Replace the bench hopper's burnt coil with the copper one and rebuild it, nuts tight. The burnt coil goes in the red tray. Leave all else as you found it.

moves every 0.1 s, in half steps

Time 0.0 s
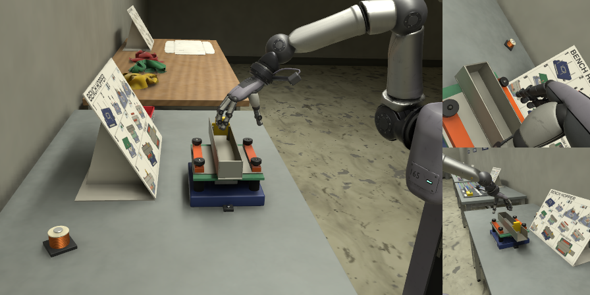C523 R514585499500600500407500464080t513490603i518589604m503590605r489590602e606519507

R502498499
Rm500499500
Ri498500500m500484499r500491501
Ri496500500m500463488r500464495
Ri496500500m501453468r502446473
Ri497500500m502464463r502456456
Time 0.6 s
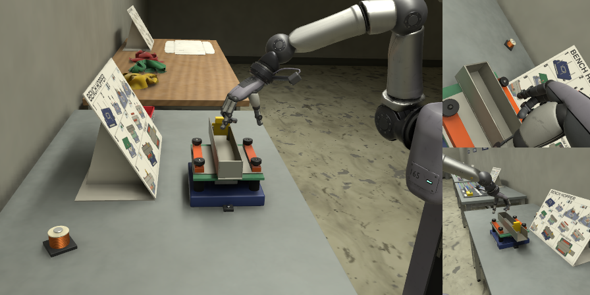C523 R514585499500600500407500464065t513490603i514589604m504546585r490544588e606519507

Rm502483472r502479460
hold
Rm500498494
Rm500500496r500500497
R501494497
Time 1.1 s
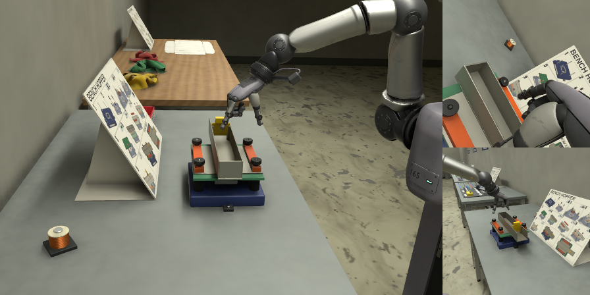C523 R514585499500600500407500464060t513489603i513589604m505536564r491533557e606519507

R501480497e500482500
R501466497e500466500
R501458497e498454501
R502464499e498462501
hold
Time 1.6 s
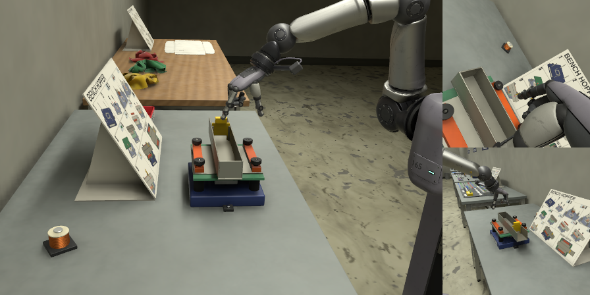C523 R514579499500600500407500464061t513489603i513589604m505537562r491534555e606513507

hold
hold
hold
R503500495499500498500
R510506486496498493500
R522518472492496484500
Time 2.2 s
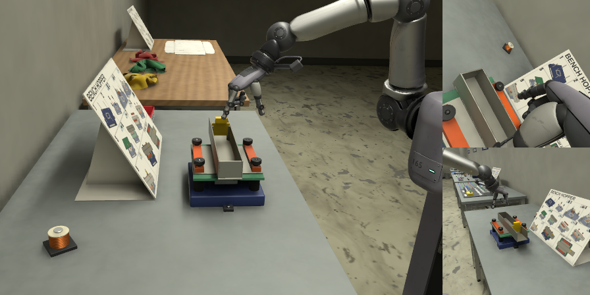C523 R515579498502600499407502464061t513489603i513589604m505537562r491534555e605512507

R540532455487492473500
R561544437480488458500
R584550422473486446500
R607548410469484432500
R630540404469480420500
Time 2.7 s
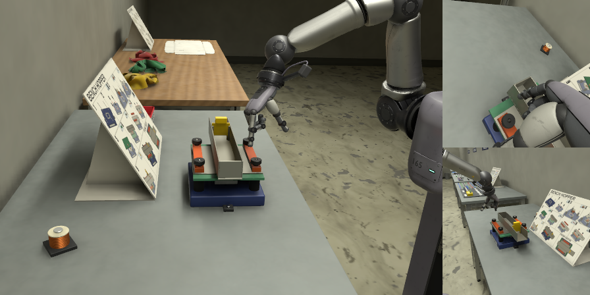C523 R532588483537591484416526453061t513489603i513589604m505537562r491534555e602512508

R655528402468476405500
R682508412474468391500e455510530
R704490443487460380500e448512553
R695480490511452393500e447514581
R659484536530448425500e449518599
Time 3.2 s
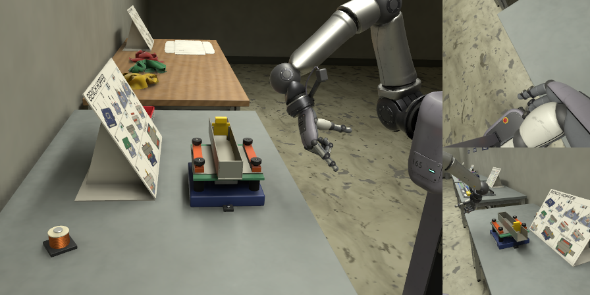C523 R572587471592538496469569435061t513489603i513589604m505537562r491534555e594514516

R613494566541448463500e456522609
R574504577542452494500e463528611
R544512576538456519500e470536611
R518514572532460538500e476544611
R494514563524468553500e479552608
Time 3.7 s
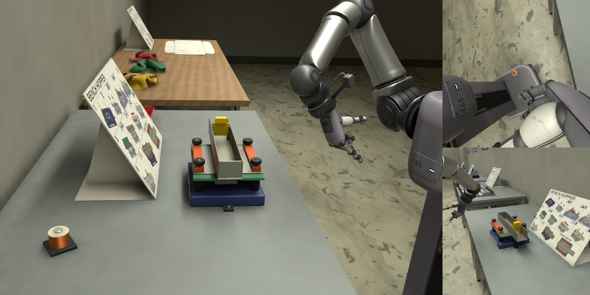C523 R584588487589533532487585449061t513489603i513589604m505537562r491534555e586520539

R473512551517478564500e484558604
R453506537508490573500e489562599
R439498525497500581500e493564593
R427486514490510583500e499566585
R422474507481518582500e502566577
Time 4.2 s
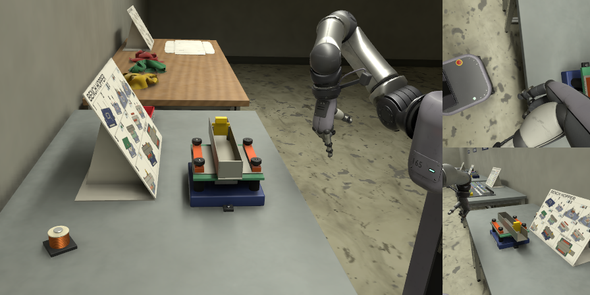C523 R572590495555574538444567451061t513489603i513589604m505537562r491534555e584533560

R421464503476524580500e504566568
R424454500471526573500e506564561
R431448502469528565500e507560553
R438444504468528557500e508554544
R449446504470524550500e509546535
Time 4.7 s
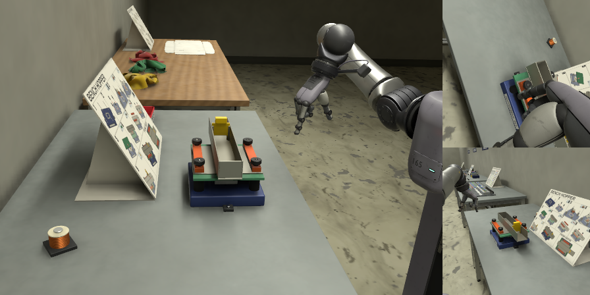C523 R556581495517598512412521457061t513489603i513589604m505537562r491534555e585546572

R460452505475520540500e507538527
R472462503480516530500e506528519
R482474504487512519500e504520513
R490486501
hold
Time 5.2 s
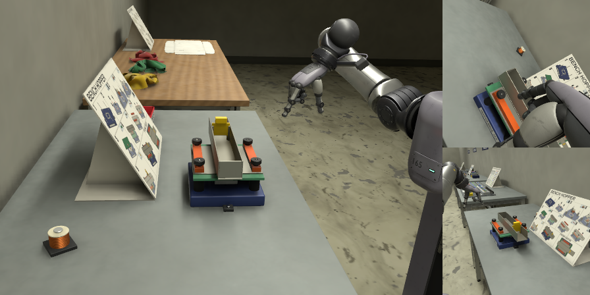C523 R550575496500600500407500464061t513489603i513589604m505537562r491534555e586551576

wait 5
R503498497
hold
hold
R501500497
hold
hold
B502500498
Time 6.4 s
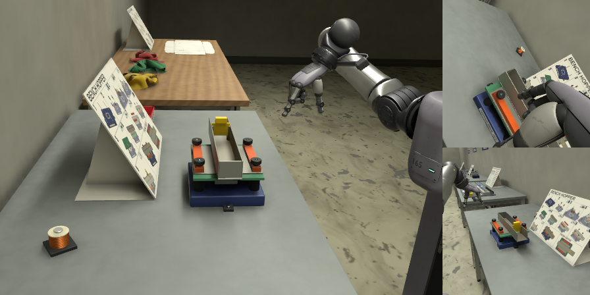C523 R550575496500600500407500464061t513489603i513589604m505537562r491534555e586551576

B511500492
B524499482
B538497472
B549496463
B557496457
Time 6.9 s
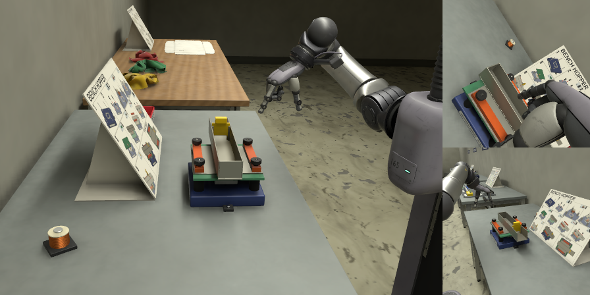C523 R534575500500600500404500473061t513489603i513589604m505537562r491534555e579551576

B561496453
B562495453
B559495456
B552496461
B542497468
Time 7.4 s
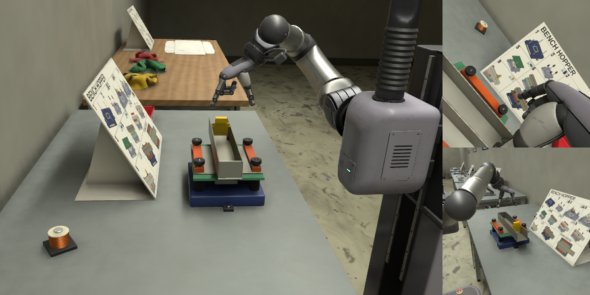C523 R507575511501600500401501489061t513489603i513589604m505537562r491534555e564551579

B530498477
B515499488
hold
hold
hold
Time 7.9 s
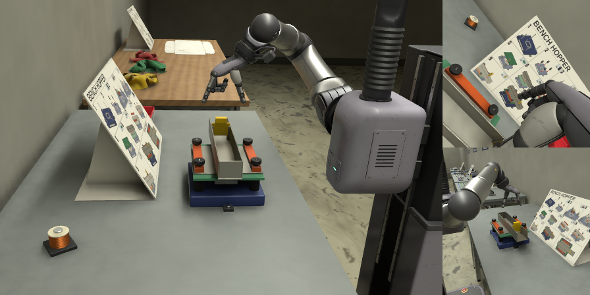C523 R503575514500600500400500492061t513489603i513589604m505537562r491534555e560551581

hold
hold
hold
hold
R499502498500506500500t500505501i500496501
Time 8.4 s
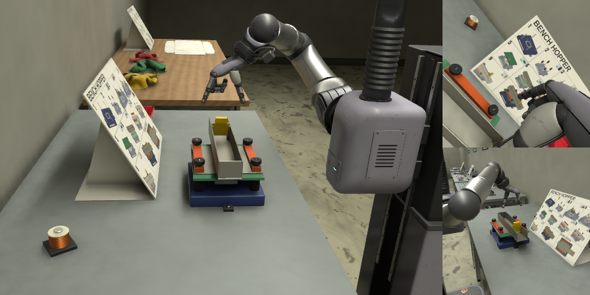C523 R503575514500600500400500492060t513490603i513589604m505537562r491534555e560551581

R495504497500512500500t500512501i500489501
R491510499500524500500t500512501i500487501e483496493
R487512498500532500500t500513500i500487500e473494490
R483516499500540500500t500512500i500487500e468490485
R481518500501544502500t500512500i500487500e472480480
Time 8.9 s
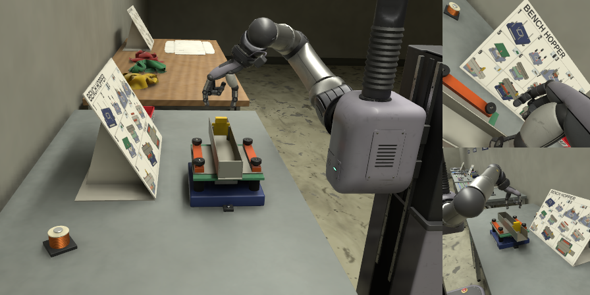C523 R500577514501600500401501512032t513508605i513569605m505537562r491534555e556550579

R481520500503546501500t500507500i500494500e473474475
R483520499502546499500t502524496i502478496m500500498r500501498
R483518499500546500500t500502500i500498500m500499500r501500500
R481518500500548500500t500499500i499500500m500500501
R481518500501548502500t499493501i499508501m500500501r500500501
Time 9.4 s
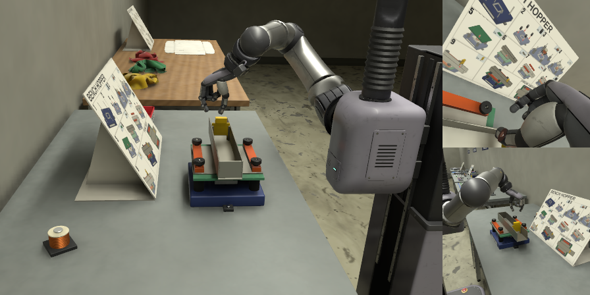C523 R496582515501600500411501545018t513518604i513560605m505536562r492534555e551544573

R481518500501546502500
R483518499501546502500
R483520499500546500500
R481520500500548500500
R481520500502548499500
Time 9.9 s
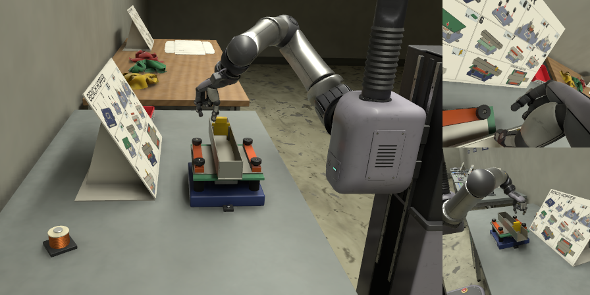C523 R492586515500600500431500572020t513517604i513562605m505537562r492534555e545538566

R483518499502546499500
R485518499500546500500
R485520499500546500500
R487520500500546500500e476484459
R487520500503544501500e481478456
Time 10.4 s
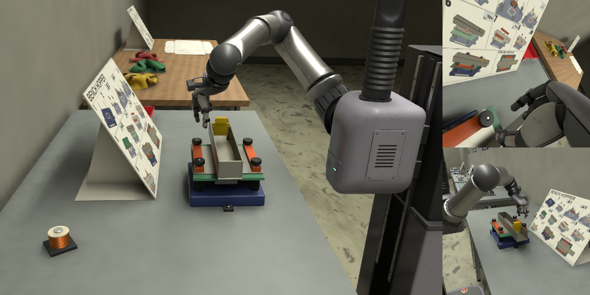C523 R489590515501600500459500591020t513517604i513562605m505537562r492534555e539534557

R491522497501540502500e482482460
R489536497501528502500
R489550499
R492558501
R496556499
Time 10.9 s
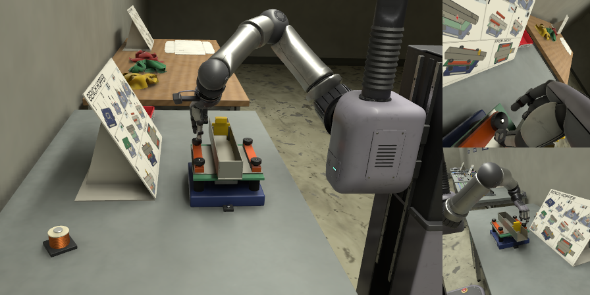C523 R487599515500600500474500597020t513517604i513562605m505537562r492534555e535533551

R499538498
R501520497500500500500
hold
hold
hold
Rt500505500i500498500
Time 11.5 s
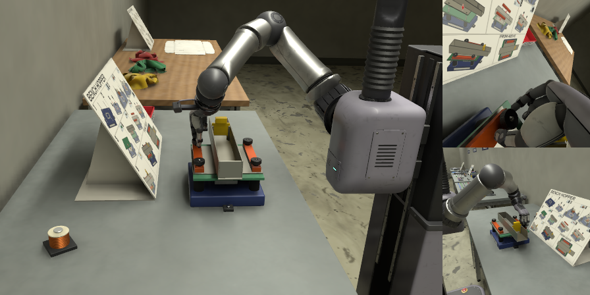C523 R487603515500600500474500597020t513517604i513562605m505537562r492534555e533534551

Ri500497500
Rt500505500
Rt500504500i500497500
Rt500503500i500497500
Rt500499500
Ri500497500
Rt501511497i501491498
Rt503532487i504472488m500500498r500500498
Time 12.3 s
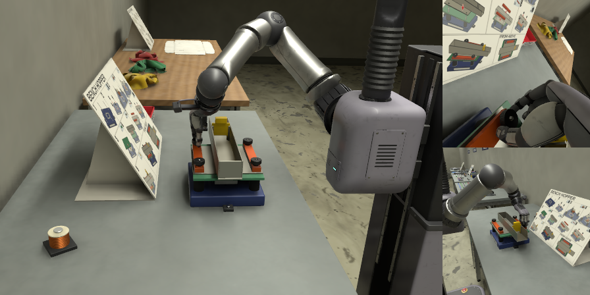C523 R487603515500600500474500596012t513522604i513557605m505537562r492534555e534534551

R501498497t506545473i508459473m500500497
Rt507545471i508458471r500500497
Rt507543473i508459472m500500497
Rt507540477i507462477m500500497r500500498
Rt506535481i506465481r500500498
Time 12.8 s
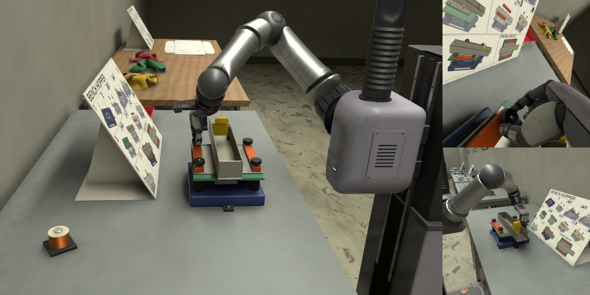C523 R487603515500600500474500596008t512525604i513556605m505537558r492534552e533534550

Rt505531486i505470486m500500497r500500498
Rt504525490i504476490r500500498
Rt503520493i503481493m500500497r500500498
R503498501500474500500t502515495i503486496r500501498e509508522
R505498503500426500500t502513496i502489497m500501498r500501498
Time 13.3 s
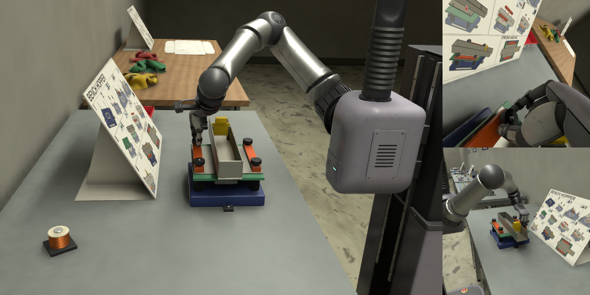C523 R487603515500600500471500596010t513524604i513556605m505537554r492534549e534534551

R505498503500382500500t501515496i501486496e556532593
R503498503500358500500t501522493i502480493r500501499
R501498502500350500500t501527489i504475490r500501499
R500498500500346500500t500527489e584602620
R500498500501348502500t499526490i504477491
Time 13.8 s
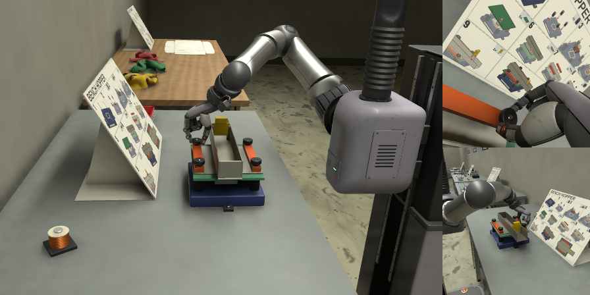C523 R487603516502600500402502522010t515524604i515556605m505538553r492536547e547545573

R497500499499352503500t499525490
R497498497499356503500t500524491i501477491
R497500497499360503500t502524490i499476489
R497500499499364503500t505525490i500475489
R496498499497366503500t504524491i502477491
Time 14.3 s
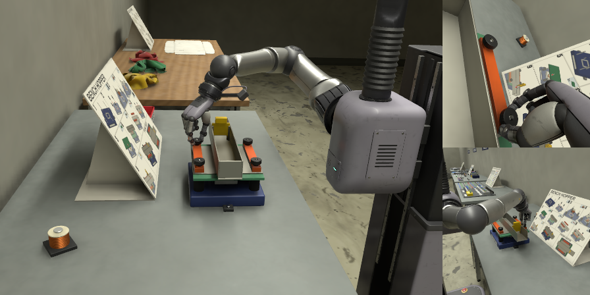C523 R486603516501600502431502428009t512525604i516556605m505538553r492536547e556562583

R497498497496366501500t504525490i500476490
R496498495498362501500e432484466
R496500495497356499500t502522491i502478491
R498500494497350499500t502521492i502480492
R499498492497346499500t502520493i502480493
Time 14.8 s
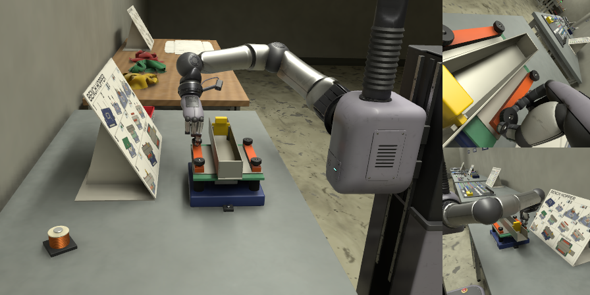C523 R486603516499600501525501403009t515525604i514557605m505538553r492536547e543558576

R502498493497344499500t500519493i503481493
R505498496497346499500t500520493i502478492
R506498498499380496500t499520493
R504498499499430498500i503479493
R504498499501470497500t499520493i504481493e484506484
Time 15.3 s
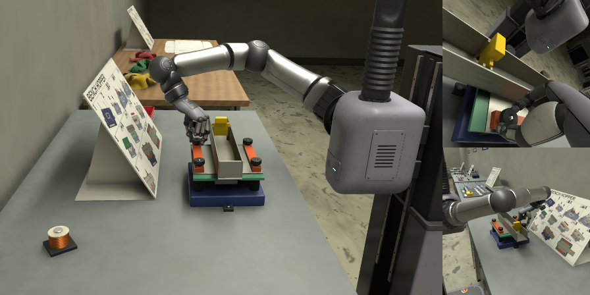C523 R486603515500600499589500455010t515524604i512556605m505538553r492536547e527555561

Rt498519493i503482494
Rt499518494i503483494
Ri502482494
Rt501520493i503481493
R503500497500504500500t501513496i502487496
R501498497500514500500t500503499i500497499
R501496497500536500500t500499500i500501500
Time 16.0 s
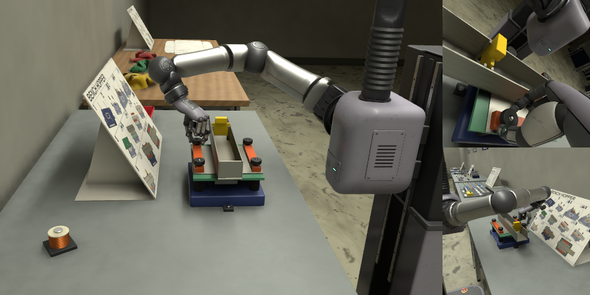C523 R486603515500600500589499455011t513523604i513556605m505538553r492536547e526556561

R499492498501576502500t500498500i500503500
R497488497501616502500t500497500i500504500
R495480497500642500500t501497500i500504500
R496478499498652501500t500496500
R497484499498654501500i500501500m500499504r500499504e600518572
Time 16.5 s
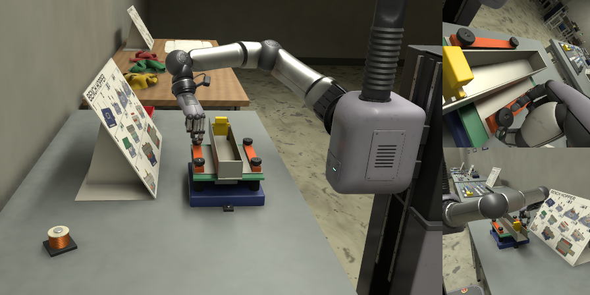C523 R485601516500600501531501405018t513519604i513561605m505538553r492536547e539556573

R499490496498652501500m500500505e592528562
R501496496498646501500m500500505r500499504
R500496494496640501500m500500505r500499504
R502496493496636501500m500499504r500499504
R501496496496636501500e520490504
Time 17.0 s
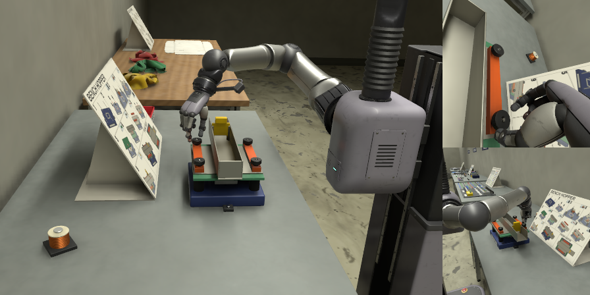C523 R486600515501600501433501426019t513517604i513561605m505537560r492534553e555560582

R501496496499636503500m500500502r500500502
R497498499499640503500r500500501
R497496497499642503500
R497498499499648503500
R499500498501652502500e430394391
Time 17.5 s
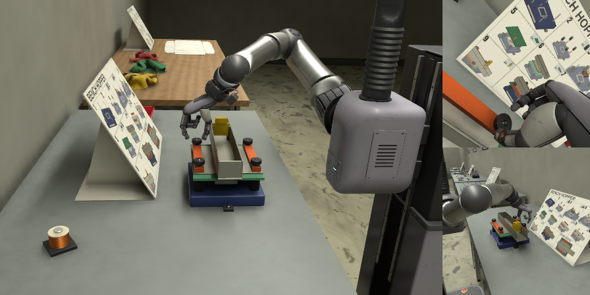C523 R486600515502600500401502517019t513517604i513561605m505537562r492534555e550545574

R502508499503656503500
R506514498503656503500e421440377
R508516497503656501500e426464384
R508512497501632502500e439488411
R505506496503584501500
